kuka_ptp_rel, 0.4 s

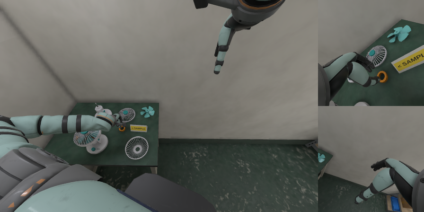R joints 137 48 -89 104 -109 96 -125, 405 -3 531, 0 0 -100, 100 0 0, 81, tips 13 -10 103, 18 89 104, 3 90 105. L joints 4 81 -39 125 38 -74 120, 346 407 87, 4 -3 -100, -84 -55 -2, 24, tips 13 -21 104, 18 -58 105, 3 -57 105. Torso joints 336. Base. Camera 89 33 665, 62 26 -74, 38 -93 -2

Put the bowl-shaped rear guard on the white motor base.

L: PTP_REL {A1 3.61, A2 -4.29, A3 -3.98, A4 4.59, A5 -2.80, A6 0.31, A7 -11.35}
L: GRIP(24.1)
